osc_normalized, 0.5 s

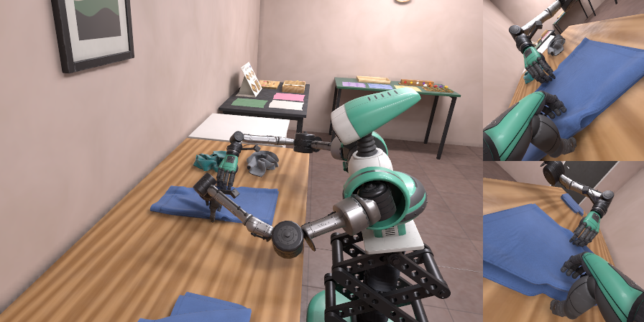R 633 -130 826, 7 11 -99, 0 99 11, 57, tips 15 11 124, 21 83 126, 4 83 125, -12 84 121, -28 86 109. L 635 95 818, 6 -10 -99, 0 100 -10, 52, tips 15 -13 124, 21 -80 125, 4 -81 125, -13 -81 122, -27 -83 109. Base. Camera 318 1240 1540, 18 -90 -39, -98 -20 3

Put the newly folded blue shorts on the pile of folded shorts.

[0.002, 0.007, -0.043, 0.000, 0.000, 0.000, -0.20, 0.000, 0.000, 0.000, 0.000, 0.000, 0.000, 0.000, 0.000, 0.000, 0.000, 0.000, 0.000, 0.000, 0.000, 0.000, 0.002, 0.001, -0.016, 0.000, 0.000, 0.000, -0.09, 0.000, 0.000, 0.000, 0.000, 0.000, 0.000, 0.000, 0.000, 0.000, 0.000, 0.000, 0.000, 0.000, 0.000, 0.000, 0.000, 0.000, 0.000]
